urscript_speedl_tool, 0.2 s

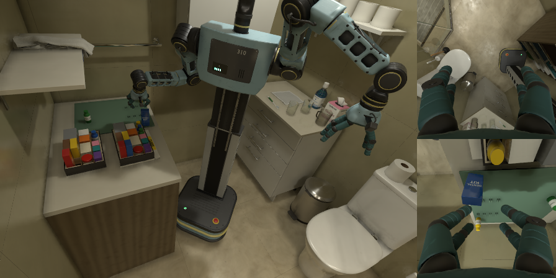R -308 689 1080, -18 89 43, -92 0 -38, 48, tips 18 -32 131, 19 32 131, -19 32 131, -19 -32 131. L 498 402 539, 0 100 0, -94 0 35, 112, tips 19 66 131, 19 -66 131, -19 -66 131, -19 66 131. Base. Camera 863, 8 64 77, 99 -13 0

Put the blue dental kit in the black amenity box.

speedl(in_tool([-0.054, -0.091, 0.053, 0.20, 0.00, 0.38]), a=5) # right
rq_move(145) # right
set_thumb([0.000, 0.000, 0.000]) # right
set_index([0.000, 0.000, 0.000]) # right
set_middle([0.000, 0.000, 0.000]) # right
set_ring([0.000, 0.000, 0.000]) # right
speedl(in_tool([-0.002, -0.001, 0.000, 0.00, 0.00, 0.00]), a=5) # left
rq_move(0) # left
set_thumb([0.000, 0.000, 0.000]) # left
set_index([0.000, 0.000, 0.000]) # left
set_middle([0.000, 0.000, 0.000]) # left
set_ring([0.000, 0.000, 0.000]) # left
set_base([0.000, 0.000, 0.00])
